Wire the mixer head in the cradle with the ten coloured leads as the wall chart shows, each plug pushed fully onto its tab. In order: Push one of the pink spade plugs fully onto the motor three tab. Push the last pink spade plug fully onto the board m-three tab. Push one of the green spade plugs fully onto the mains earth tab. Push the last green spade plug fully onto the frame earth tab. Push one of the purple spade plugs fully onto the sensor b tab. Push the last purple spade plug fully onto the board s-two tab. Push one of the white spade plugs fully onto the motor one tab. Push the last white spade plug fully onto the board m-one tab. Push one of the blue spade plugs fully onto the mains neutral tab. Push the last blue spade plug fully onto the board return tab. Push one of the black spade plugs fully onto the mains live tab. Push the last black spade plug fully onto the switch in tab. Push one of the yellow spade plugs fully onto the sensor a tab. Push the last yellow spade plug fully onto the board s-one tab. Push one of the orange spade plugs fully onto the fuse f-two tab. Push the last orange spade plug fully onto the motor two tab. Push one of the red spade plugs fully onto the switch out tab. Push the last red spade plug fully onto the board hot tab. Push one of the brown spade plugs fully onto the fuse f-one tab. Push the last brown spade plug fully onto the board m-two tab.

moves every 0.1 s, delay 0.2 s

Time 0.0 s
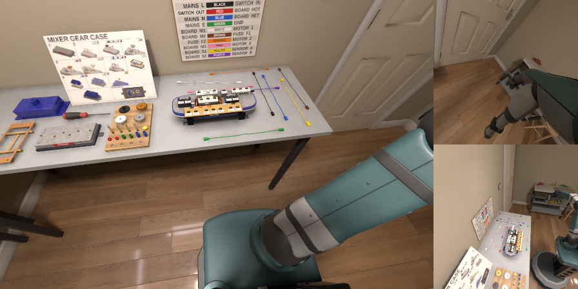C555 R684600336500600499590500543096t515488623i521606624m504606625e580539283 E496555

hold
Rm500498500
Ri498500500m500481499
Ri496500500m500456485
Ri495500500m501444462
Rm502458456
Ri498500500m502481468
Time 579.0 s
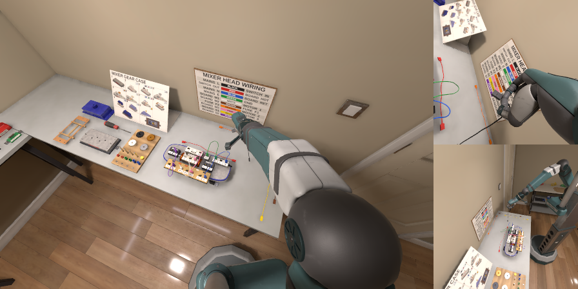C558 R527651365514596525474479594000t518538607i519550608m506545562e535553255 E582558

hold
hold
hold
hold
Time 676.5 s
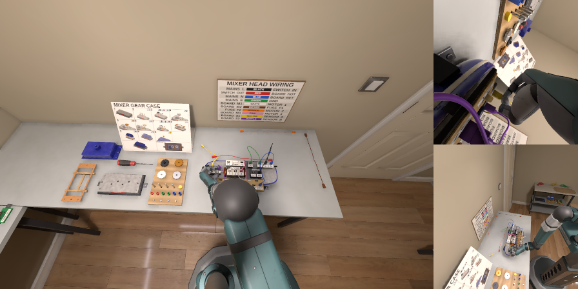C558 R498702345533529590406501534000t518542607i519552609m507546562e513596275 E582558

hold
Rt505524481i506477480
Rt504521485i505480484m500500499
Rt503517488i504483487m500500498
Rt502514491i503486490m500500499
hold
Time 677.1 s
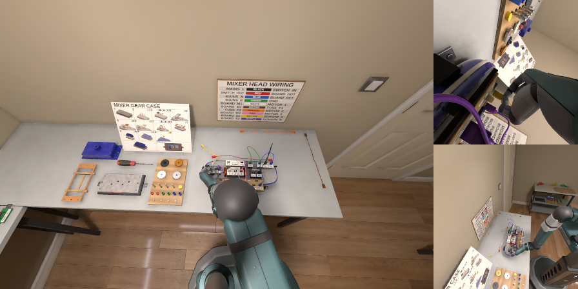C558 R498703345533529590406501534000t518542607i519553609m507546562e513596275 E582558

Rm500500501
Rt501511492i502489492m500499503
Rt500501496i500499496m500498507
Rt500491500i499508498m499498511
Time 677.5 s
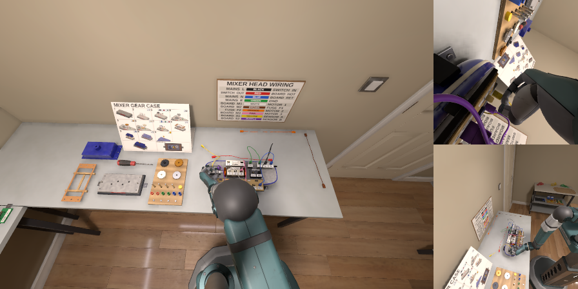C558 R498703345533529590406501534000t518541607i519553609m507546561e513596275 E582558

Rt500489500i499511499m499500508
Ri499510501m500500506
Ri499505501m500500502
Rt500499500m500500502
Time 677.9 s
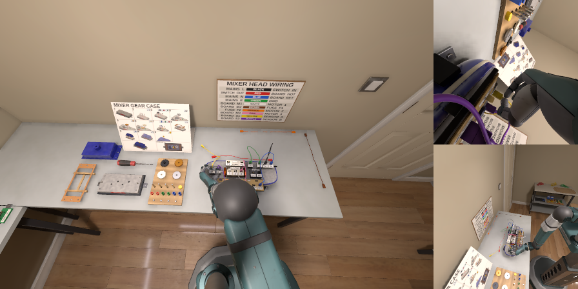C558 R498703345533529590406501534001t518535606i519559607m506543571e513596275 E582558

hold
R499496497
R498490492500499500500m500500501
R498481491
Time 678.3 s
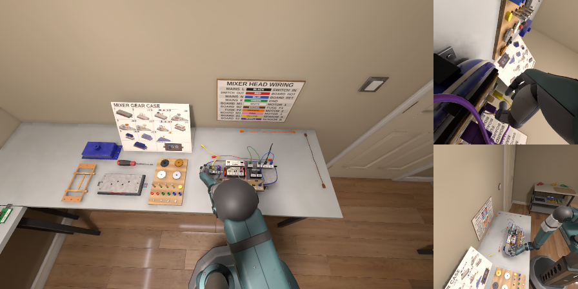C558 R498702345533529590406501534008t518531607i518564608m506544574e513596275 E582558

R498472494500500501500
R498464496495502506500
R498460495488504513500
R499463495484507518500
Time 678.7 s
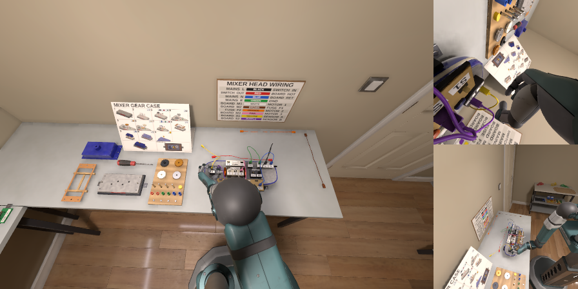C558 R497693342532530590406500533008t518531607i518564608m506544574e513588273 E582558

R500469497482509520500
R500477500481511521500
R500483502481513521500
R501487502482513520500
